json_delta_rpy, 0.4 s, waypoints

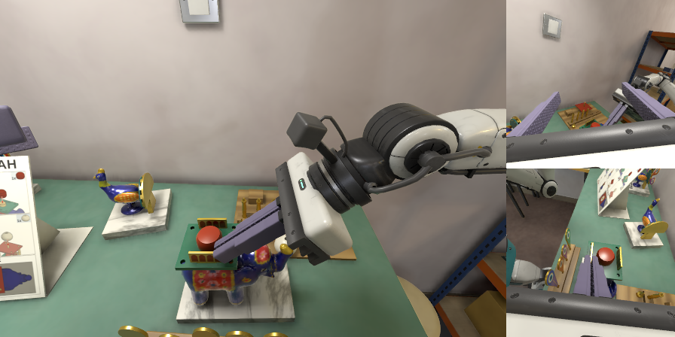R 351 -31 191, 18 72 -67, 97 -24 0, 3. L 379 143 379, 51 -86 -7, -78 -49 38, 128. Base. Camera 156 -22 463, 80 -21 -56, -25 -97 0

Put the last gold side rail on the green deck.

{"right": {"position": {"x": 0.0, "y": 0.2, "z": -1.9}, "rotation": {"roll": -0.5, "pitch": 0.0, "yaw": 0.0}, "grip": 0.14}, "left": {"position": {"x": -0.4, "y": 0.0, "z": 0.3}, "rotation": {"roll": 0.0, "pitch": -0.1, "yaw": 0.0}}, "base": {"forward": -0.1, "left": 0.0, "turn_left": 0.0}}
